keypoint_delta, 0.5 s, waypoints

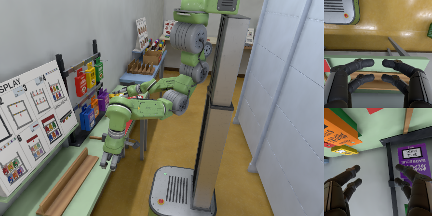R -239 561 1242, -83 40 40, -46 -6 -89, 81, tips 18 -48 146, 18 49 146, -18 49 147, -18 -48 147. L -164 586 621, -17 99 2, -14 0 -99, 15, tips 18 15 130, 18 -15 131, -18 -15 131, -18 16 131. Base. Camera 698, 3 47 88, 100 -6 0

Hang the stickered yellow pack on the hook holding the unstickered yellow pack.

R440437601608590482584613507t500501500i500499500m500499500r500501500 L500500500500500504499500495t500500500i500500500m500500500r500500500 B500500500
